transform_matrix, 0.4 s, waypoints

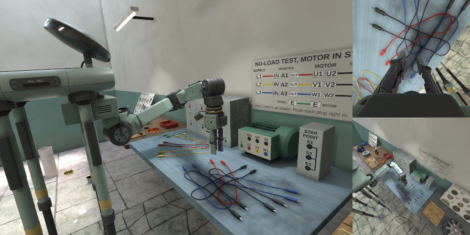R 528 -347 133, 0 -1 -100, -92 -39 0, 26. Base. Camera 49 -878 437, 49 84 -23, 85 -52 -8
matrix: 0.389 -0.921 0.001 0.528 -0.921 -0.389 -0.006 -0.347 0.006 0.001 -1.000 0.133; gripper: 0.026
base: 0.000 0.000 0.000

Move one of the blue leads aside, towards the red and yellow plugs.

matrix: 0.724 -0.690 -0.001 0.531 -0.690 -0.724 0.000 -0.339 0.000 0.001 -1.000 0.118
base: -0.001 0.000 0.000
